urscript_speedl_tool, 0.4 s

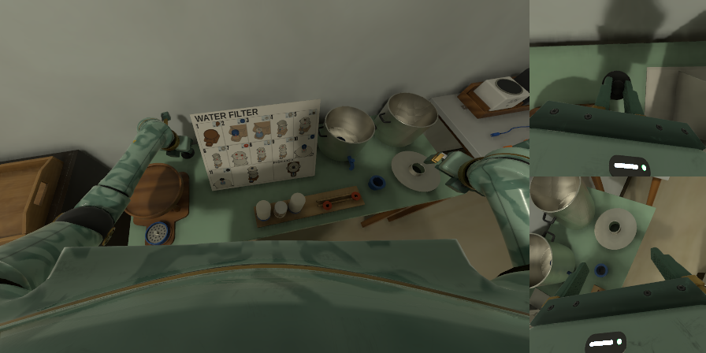R 505 459 241, 42 80 43, 72 -1 -69, 110. L -312 628 434, 2 93 36, 100 0 -6, 21. Base. Head -1 63. Camera 707, 0 89 45, 100 0 0

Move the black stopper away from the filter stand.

speedl(in_tool([0.000, 0.000, 0.000, 0.00, 0.00, 0.00]), a=5) # right
rq_move(0) # right
speedl(in_tool([-0.026, 0.028, -0.203, -0.02, -0.01, 0.06]), a=5) # left
rq_move(255) # left
set_base([0.000, 0.000, 0.000])
set_head([0.00, 0.00])
